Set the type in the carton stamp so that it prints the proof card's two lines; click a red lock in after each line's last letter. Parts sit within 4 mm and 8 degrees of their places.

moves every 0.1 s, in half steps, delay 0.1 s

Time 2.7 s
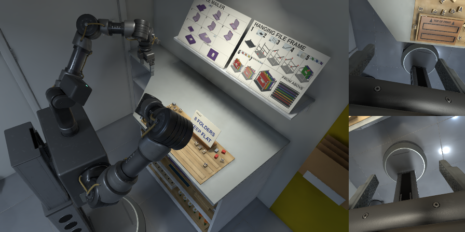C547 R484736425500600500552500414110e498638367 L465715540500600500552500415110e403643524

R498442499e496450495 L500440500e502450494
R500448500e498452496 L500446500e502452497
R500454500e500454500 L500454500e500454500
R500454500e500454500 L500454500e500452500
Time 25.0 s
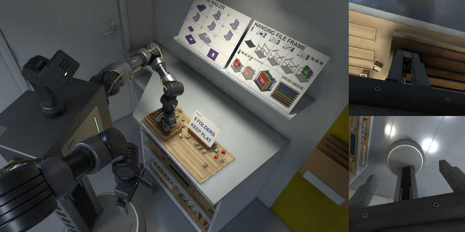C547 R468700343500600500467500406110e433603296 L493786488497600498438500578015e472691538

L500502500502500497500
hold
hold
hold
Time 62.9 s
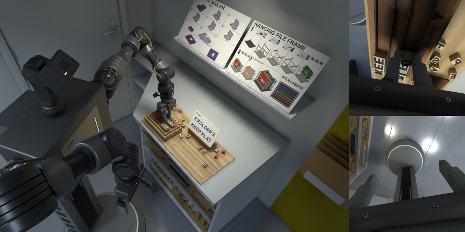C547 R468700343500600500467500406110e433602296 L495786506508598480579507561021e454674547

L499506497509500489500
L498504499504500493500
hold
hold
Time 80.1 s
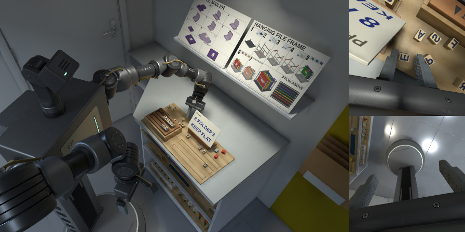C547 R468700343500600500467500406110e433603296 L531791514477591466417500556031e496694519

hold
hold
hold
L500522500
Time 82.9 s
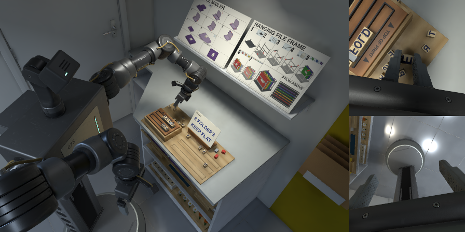C547 R468700343500600500467500406110e433603296 L502774528461591515556510582021e484674532

L403502451497564505500
L425514450498540503500e483516510
L448526455e502518497
L476528472499502502500e509516494
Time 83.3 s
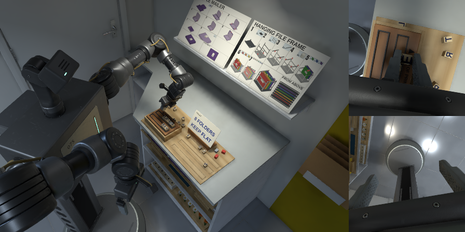C547 R468700343500600500467500406110e433603296 L486776519466591525578512561021e479676536

L492522487499500502500
hold
hold
hold
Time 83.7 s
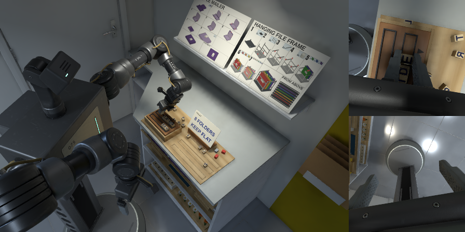C547 R468700343500600500467500406110e432603296 L485779518466591525578513561021e480678535

L498500499
hold
L500508500
L500522500
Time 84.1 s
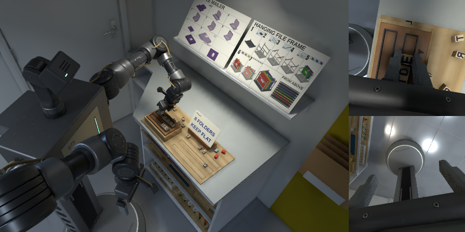C547 R468700343500600500467500406110e432603296 L485779518466591525578513561021e480678535

L500530500
L501524498e507512493
L503512499e501510498
L503506499e501508498
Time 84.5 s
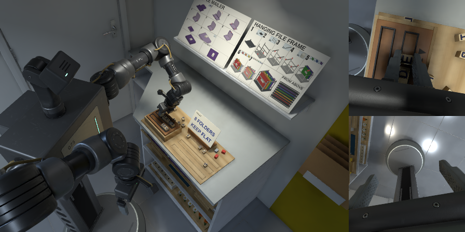C547 R468700343500600500467500406110e433603296 L486784518465590525578513561021e482680534

L506504499502500497500
L502506497508500488500
L501506496511500483500
L498506496512500486500
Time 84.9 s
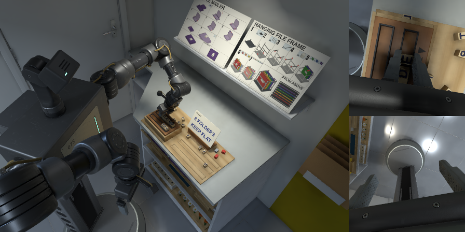C547 R468700343500600500467500406110e433603296 L486785517471591529579505562021e482680533

L498504496508500491500
hold
hold
hold
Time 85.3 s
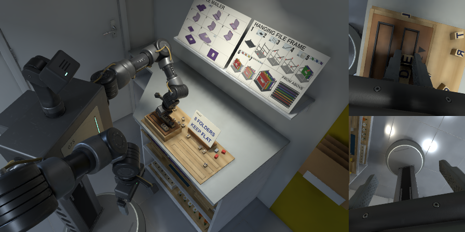C547 R468700343500600500467500406110e433603296 L486786517475591532579500561021e483681533

L498500499498500499510
hold
hold
L500500500
L500494500
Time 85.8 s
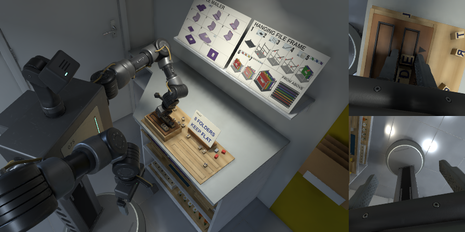C547 R468700343500600500467500406110e433603296 L486786517476592532579500561031e483681533

L500478500
L504462505
L512450515
L521448526498500499500e468482522
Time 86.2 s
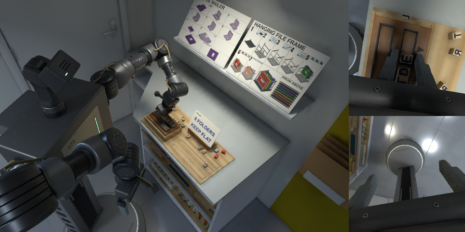C547 R468700343500600500467500406110e433603296 L486781518476592532579500561031e479679536

L541480547487504491500e435494536
L560524572472508481500
L570554590463512473500
L570562593462514470500
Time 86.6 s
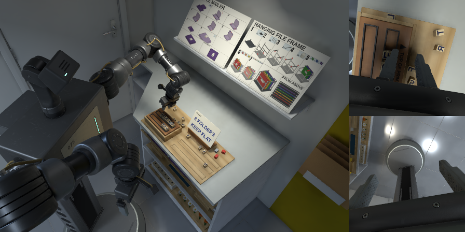C547 R468700343500600500467500406110e433603296 L496779528484597520581501559031e464680543

L560562579469512474500e469502513
L548558558477508480500e506500499
L529542532e519500493
L513526513496502495500e515504496
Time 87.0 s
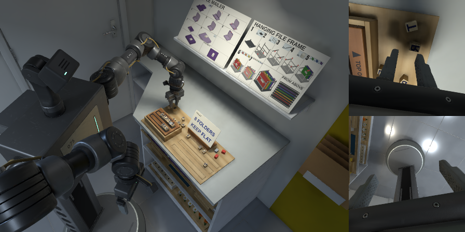C547 R468700343500600500467500406110e433603296 L507791542499600501585501553031e462680544

L503512502e508502498
L499506502e503500499
hold
hold
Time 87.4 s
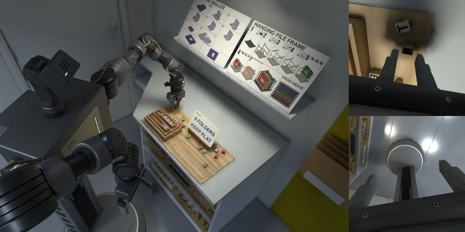C547 R468700343500600500467500406110e433603296 L507794543500600500585500553031e464680544

hold
hold
L500514500
L500530500500498500500
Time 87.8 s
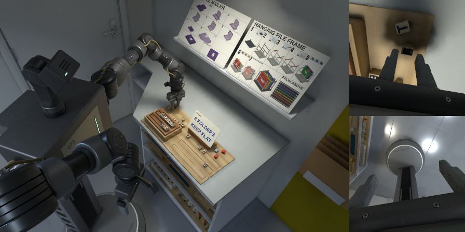C547 R468700343500600500467500406110e433603296 L508794542500600500585500553031e464681543

L501536498
L501528498
L503516499
L500508500500500500486
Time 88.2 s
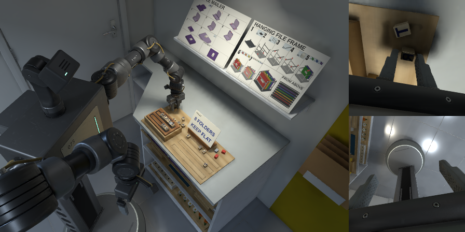C547 R468700343500600500467500406110e433603296 L508800542500600500585500553031e469682541

hold
hold
hold
L500498500500498500500
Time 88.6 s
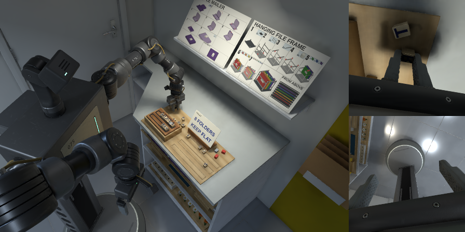C547 R468700343500600500467500406110e433603296 L508801542500600500585500553021e469682541

L498486499500490500495
L497472498501474498500
L493454493502446497500
L486442488502420497500
